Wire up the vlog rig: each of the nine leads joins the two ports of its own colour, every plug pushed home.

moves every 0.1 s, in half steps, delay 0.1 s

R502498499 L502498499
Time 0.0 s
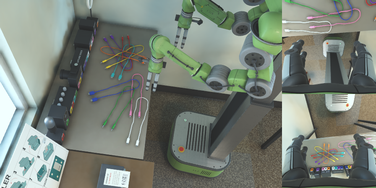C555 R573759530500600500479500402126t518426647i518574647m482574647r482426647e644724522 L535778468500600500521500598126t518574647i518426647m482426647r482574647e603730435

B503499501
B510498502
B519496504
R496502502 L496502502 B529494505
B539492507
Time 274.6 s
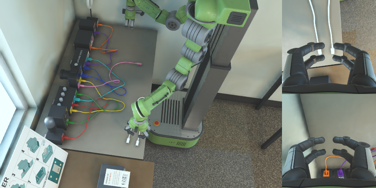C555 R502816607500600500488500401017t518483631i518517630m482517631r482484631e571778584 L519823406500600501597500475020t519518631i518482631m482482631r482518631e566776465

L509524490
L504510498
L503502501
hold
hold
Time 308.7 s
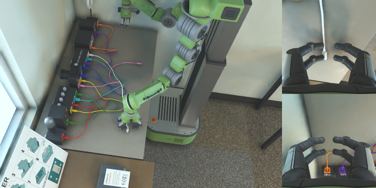C555 R494816610500600500489500401017t518483631i518517630m482517631r482484631e564778590 L507832425500600501599500514023t519520630i518480631m482480631r482520631e562781477

hold
hold
hold
hold
L503498501
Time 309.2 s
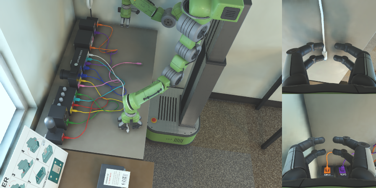C555 R494816610500600500489500401017t518483631i518517630m482517631r482484631e564778590 L507832425500600501599500514023t519520630i518480631m482480631r482520631e562781477

L504500500
L507502501
L507504501
hold
hold
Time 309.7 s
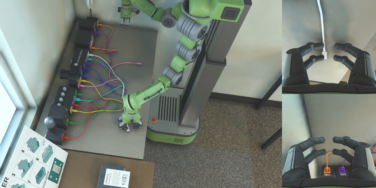C555 R494816610500600500489500401017t518483631i518517630m482517631r482484631e564778590 L508833425500600501599500514023t519520630i518480631m482480631r482520631e563781477

hold
L501496502
L498492501
L493488499
L488490497
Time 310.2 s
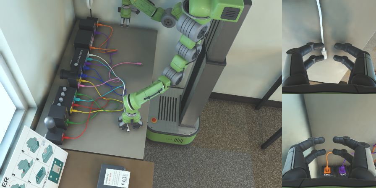C555 R494816610500600500489500401017t518483631i518517630m482517631r482484631e564778590 L508832425500600501599500514023t519520630i518480631m482480631r482520631e563781477

L486492498
L488496499
L491498500
hold
hold
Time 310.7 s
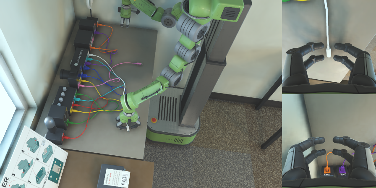C555 R494816610500600500489500401017t518483631i518517630m482517631r482484631e564778590 L504831424500600501599500514023t519520630i518480631m482480631r482520631e560781475

hold
L501500508500498500500t500499500i500502499m500501500r500499500
L498502516497494499500t500495498i500508496m500507497r500493497
L496506526497490499500t500497500i500503500m500502500r500498500
L496510530500488500500t500496499i500505498m500505498r500494498
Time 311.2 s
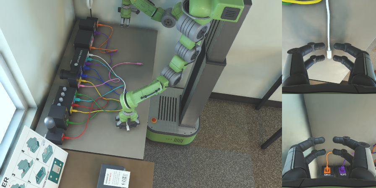C555 R494816610500600500489500401017t518483631i518517630m482517631r482484631e564778590 L503832427500600500598500517015t519516629i518485629m482484629r482516629e561781477

L498514525t500492496i500511494m500512494r500488494
L500516515500496500500t500501500i500502500m500502500r500498500
L501512506t500503502i500495503m500496503r500504503
L501508502
Li500495502m500493504r500508504
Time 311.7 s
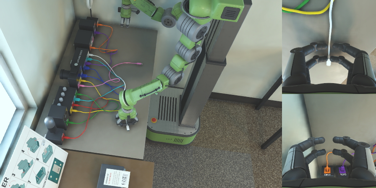C555 R494816611500600500489500401017t518483631i518517630m482517631r482484631e564778590 L503835431501600500598499521015t519516630i518485630m482486630r482514630e562782479

Lr500503501
hold
Li500499501
Lt500496501i500502501m500502501r500498501
Lt500495500i500504500m500504500r500496500
L503504501t500495500i500505500m500505500r500495500
L503504501t500496500i500505500m500505500r500495500
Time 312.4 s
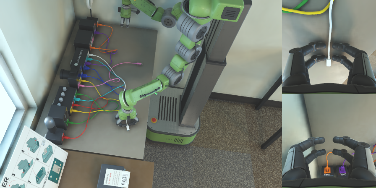C555 R494816611500600500489500401017t518483631i518517630m482517631r482484631e564778590 L503835431500600500598500521010t519513630i518486630m482486630r482514631e562782479

Li500504500m500505500r500495500
Lt500497500i500504500m500505500r500495500
Lt500497500i500504500m500505500r500495500
Lt500497500i500504500m500500501r500500501
Lt500496500i500505500m500499500r500501500
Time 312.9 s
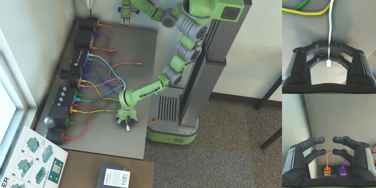C555 R494816611500600500489500401017t518483631i518517630m482517631r482484631e564778590 L503835431500600499598500521001t519508631i518492631m482491631r482509631e562782479

Lt500496500i500505500
Lt500498500i500503500
Lt500497497i500506496m500507496r500493496
L503504501t500496496i500507495m500508496r500492496
L503496501t500497497i500506496m500506497r500494497
L503484501r500495498
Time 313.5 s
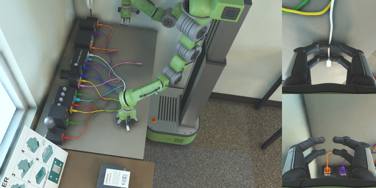C555 R494816611500600500489500401017t518483631i518517630m482517631r482484631e564778590 L503835431500600500598500521000t519508630i518493630m482492630r482509630e562782479

L496464506500502500500m500505498
L488446516500508500500
L470438540500520500500
L452444565500532500500
L443458589500542500500
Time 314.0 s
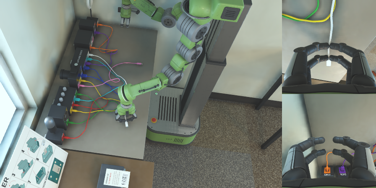C555 R494816610500600500489500401017t518483631i518517630m482517631r482484631e564778590 L499824436500600500599500512000t519508630i518493630m482492630r482509630e560780479

L442474605500546500500
L447488616501548497500
L450496619502548499500
L457500620502548499500
L463502619502550499500
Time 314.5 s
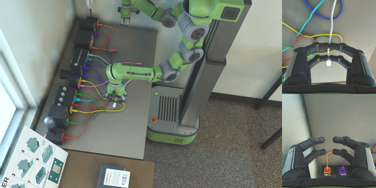C555 R494816611500600500489500401017t518483631i518517630m482517631r482484631e564778590 L484819464501600499596498471000t519508630i518493630m482492630r482509630e555778483

L471500622500550500500
L481500625501548502500
L495500625503548501500
L503498624502550499500
L507498624502550499500
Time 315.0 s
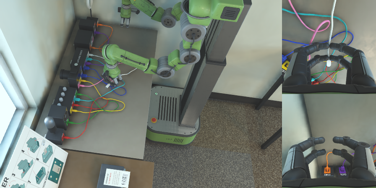C555 R494816611500600500489500401017t518483631i518517630m482517631r482484631e564778590 L479820492501600497578497437000t519508630i518493630m482492630r482509630e553778488

L510500625502548499500
L511502622502548499500
L509500623502548499500
L509498623502550499500e476486544
L508498621500550500500e475482546
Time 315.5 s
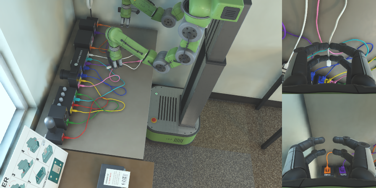C555 R494816611500600500489500401017t518483631i518517630m482517631r482484631e564778590 L481820524501600496544496410000t519508630i518493630m482492630r482509630e549776496

L508500621501548502500e473482552
L508500621503548501500e471482557
L507498618502544499500e471478559
L506498607502538499500
L504498582503528501500
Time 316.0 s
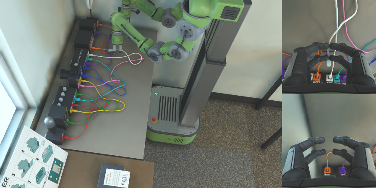C555 R494816611500600500489500401017t518483631i518517630m482517631r482484631e565778590 L483820555500600495503495400000t519508630i518493630m482492630r482508630e542771511

L502498554503516501500
L502498523
hold
L501498497
hold
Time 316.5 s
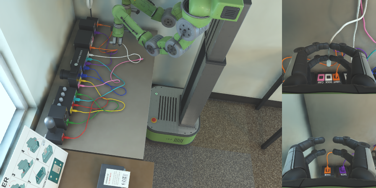C555 R494816611500600500489500401017t518483631i518517630m482517631r482484631e565778590 L484820568499600496489496401000t519508630i518493630m482492630r482508630e540768518

hold
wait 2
L500498496
hold
L501498497
hold
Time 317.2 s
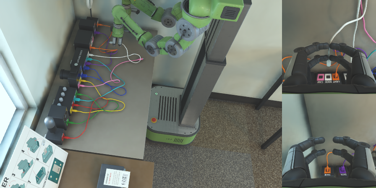C555 R494816611500600500489500401017t518483631i518517630m482517631r482484631e565778590 L483820568499600496489496401000t519508630i518493630m482492630r482508630e539768517

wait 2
B501500500
B502500500
B504500500
B506500500
B508500500
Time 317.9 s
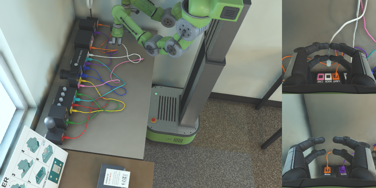C555 R493816611500600500489500401017t518483631i518517630m482517631r482484631e563778590 L482820568499600496489496401000t519508630i518493630m482492630r482508630e538768518

B509500500
B509500500
B510500500
B510500499
B511500499
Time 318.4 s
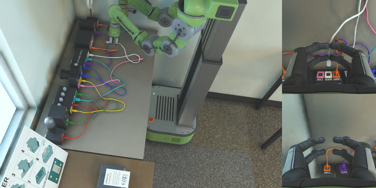C555 R488816612500600500489500401017t518483631i518517630m482517631r482484631e558778591 L477820569499600496489496401000t519508630i518493630m482492630r482508630e533768518

B511500500
B511500500
B510500500
B509500500
B507501500
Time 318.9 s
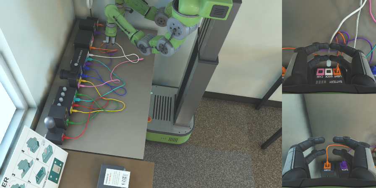C555 R483816612500600500489500401017t518483631i518517630m482517631r482484631e553778591 L472820569499600496489496401000t519508630i518493630m482492630r482508630e528768519

B506501500
B505500500
B504500500
hold
B502500500
